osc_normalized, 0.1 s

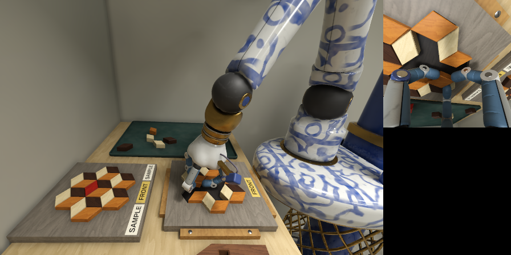R 427 120 25, 21 -11 -97, 98 -3 21, 26, tips 0 -24 133, 14 9 130, -20 11 133. Base. Camera 462 467 338, -5 -91 -41, -100 3 5

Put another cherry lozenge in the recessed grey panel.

[0.000, 0.000, 0.000, 0.000, 0.000, 0.000, 0.84, 0.000, -0.012, 0.006, 0.000, 0.000, 0.000, -0.010, 0.018, 0.007, 0.000, 0.000, 0.000]
